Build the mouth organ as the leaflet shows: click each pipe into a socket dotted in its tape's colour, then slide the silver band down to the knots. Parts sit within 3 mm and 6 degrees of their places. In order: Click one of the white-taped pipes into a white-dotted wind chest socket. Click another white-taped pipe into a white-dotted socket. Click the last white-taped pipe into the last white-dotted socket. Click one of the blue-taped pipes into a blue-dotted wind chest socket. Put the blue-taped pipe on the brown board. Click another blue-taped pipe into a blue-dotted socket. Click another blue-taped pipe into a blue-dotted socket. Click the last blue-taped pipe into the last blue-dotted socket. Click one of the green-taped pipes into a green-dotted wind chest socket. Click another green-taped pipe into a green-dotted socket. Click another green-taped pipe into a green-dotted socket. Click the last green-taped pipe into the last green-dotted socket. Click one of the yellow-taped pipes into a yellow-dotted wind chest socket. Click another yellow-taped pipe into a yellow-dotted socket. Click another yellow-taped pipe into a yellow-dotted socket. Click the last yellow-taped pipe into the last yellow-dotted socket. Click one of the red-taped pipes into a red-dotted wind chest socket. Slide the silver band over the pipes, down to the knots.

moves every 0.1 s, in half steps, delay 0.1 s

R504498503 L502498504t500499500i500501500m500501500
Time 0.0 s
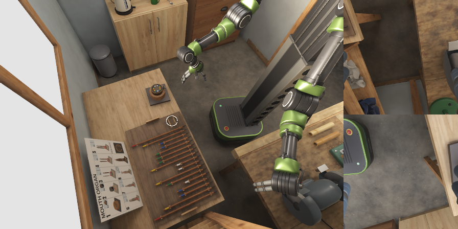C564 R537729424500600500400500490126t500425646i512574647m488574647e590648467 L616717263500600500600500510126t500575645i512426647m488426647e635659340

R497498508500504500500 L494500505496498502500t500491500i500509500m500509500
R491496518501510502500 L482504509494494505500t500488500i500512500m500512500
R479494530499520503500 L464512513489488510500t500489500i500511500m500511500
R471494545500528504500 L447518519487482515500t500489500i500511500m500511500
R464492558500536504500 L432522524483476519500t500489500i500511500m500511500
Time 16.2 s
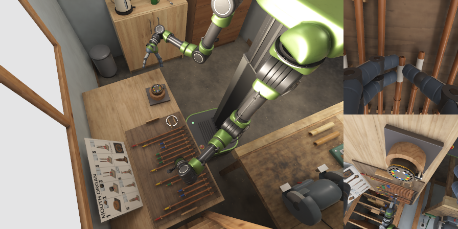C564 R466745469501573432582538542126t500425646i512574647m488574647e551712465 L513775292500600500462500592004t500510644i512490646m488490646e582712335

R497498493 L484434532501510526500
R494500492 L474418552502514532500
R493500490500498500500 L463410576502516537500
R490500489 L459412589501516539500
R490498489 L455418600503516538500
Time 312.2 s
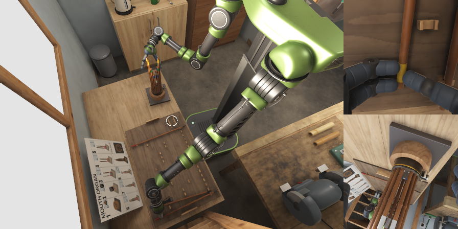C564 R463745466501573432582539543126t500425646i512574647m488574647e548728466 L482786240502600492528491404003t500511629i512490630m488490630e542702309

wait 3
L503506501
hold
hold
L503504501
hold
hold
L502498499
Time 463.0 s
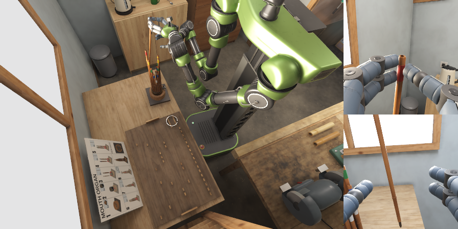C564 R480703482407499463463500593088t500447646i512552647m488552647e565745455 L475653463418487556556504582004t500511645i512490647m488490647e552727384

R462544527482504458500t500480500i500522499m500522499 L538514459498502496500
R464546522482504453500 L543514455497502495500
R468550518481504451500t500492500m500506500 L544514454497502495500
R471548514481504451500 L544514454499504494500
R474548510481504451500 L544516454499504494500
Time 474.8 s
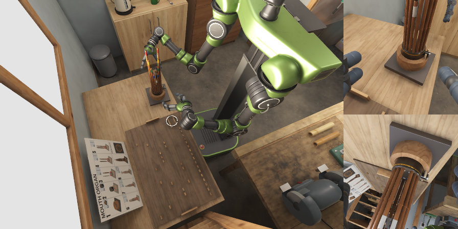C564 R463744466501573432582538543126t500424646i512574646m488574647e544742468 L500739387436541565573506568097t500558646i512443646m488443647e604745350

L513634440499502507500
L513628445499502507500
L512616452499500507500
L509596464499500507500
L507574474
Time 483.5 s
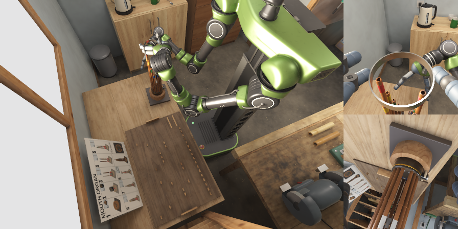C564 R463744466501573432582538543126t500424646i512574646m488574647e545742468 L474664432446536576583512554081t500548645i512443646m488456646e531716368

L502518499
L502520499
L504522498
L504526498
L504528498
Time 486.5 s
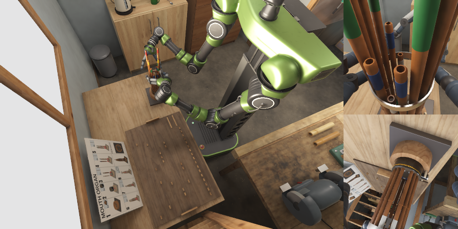C564 R463744466501573432582538543126t500424646i512574646m488574647e545742468 L473730432447537576584512553081t500548645i512443646m488456646e565740358

L504554498
L502540499
L502528499
L504522498
L504516498
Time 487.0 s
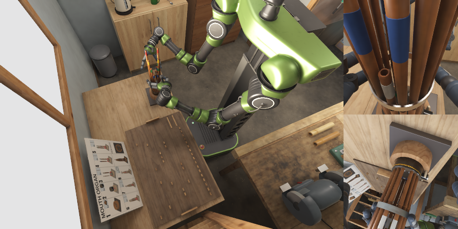C564 R463744466501573432582538543126t500424646i512574646m488574647e545742468 L473738432446537576584512553081t500548645i512443646m488456646e568741357

L504512498
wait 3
Lt500499500m500501500
L502500499t500501500m500501500
L502498499t500502500i500498500m500499500
L503494496t500503500i500497500m500498500
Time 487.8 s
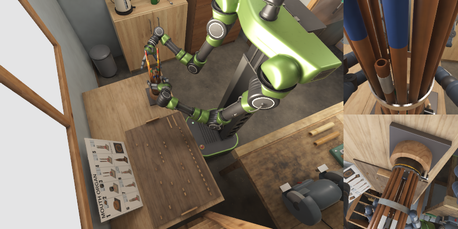C564 R463744466501573432582538543126t500424646i512574646m488574647e545742468 L473740432446537576584512553084t500549645i512443646m488454646e568741357

L511494486t500503500i500495500m500497500
L522496472t500509500i500492500m500488500
L535498454t500516500i500488500m500481500
L549496436i500490500m500484500
L563498414t500508500i500497500
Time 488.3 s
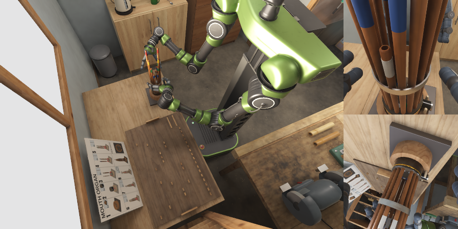C564 R463744466501573432582538543126t500424646i512574646m488574647e545742468 L477740428446537576584512553109t500562645i512431647m488440647e571742356

L574498400i500503500
L572498401i500506500
L566498412
L553500430
L541500447
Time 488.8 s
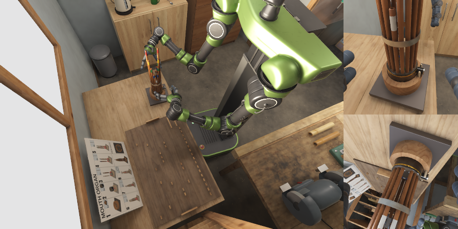C564 R463744465501573432582539543126t500424646i512574646m488574647e545742468 L490739408446537576584512553115t500567645i512435647m488435647e587745349

L526500467
hold
hold
hold
hold
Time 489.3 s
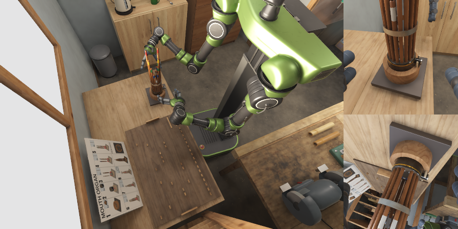C564 R463744466501573432582538543126t500424646i512574646m488574647e545742468 L493739404446537576584512553115t500567645i512435647m488435647e590745349

hold
hold
hold
hold
hold
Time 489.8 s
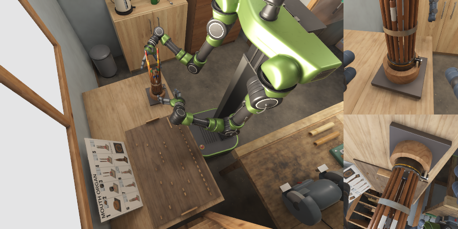C564 R463744466501573432582538543126t500424646i512574646m488574647e545742468 L493739404446537576584512553115t500567645i512435647m488435647e590745349

hold
hold
hold
hold
hold
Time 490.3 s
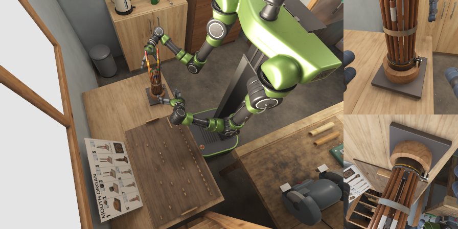C564 R463744466501573432582538543126t500424646i512574646m488574647e545742468 L493739404446537576584512553115t500567645i512435647m488435647e590745349

done
